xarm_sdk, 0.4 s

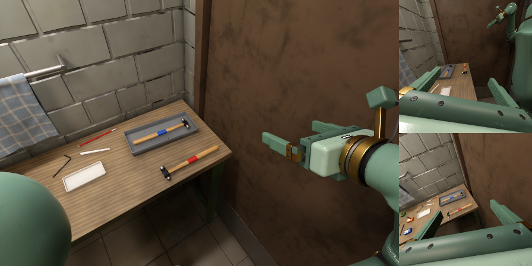R 360 -368 398, 84 24 -50, 25 -97 -5, 110. L 304 313 257, 44 -90 -7, -86 -39 -33, 110. Base. Camera 95 -147 705, 66 -9 -74, -9 -99 3
right.set_servo_cartesian([359.6, -368.3, 397.6, -174.7, -60.1, 9.6])
right.set_gripper_position(850)
left.set_servo_cartesian([303.8, 313.2, 256.8, -102.1, -70.3, -142.7])
left.set_gripper_position(850)
base.move(0.0, 0.0, 0.0)

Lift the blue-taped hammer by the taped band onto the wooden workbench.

right.set_servo_cartesian([359.8, -366.5, 398.1, -174.9, -60.1, 9.8])
left.set_servo_cartesian([304.1, 314.8, 256.2, -101.8, -70.4, -142.9])
base.move(6.1, 63.9, 11.6)
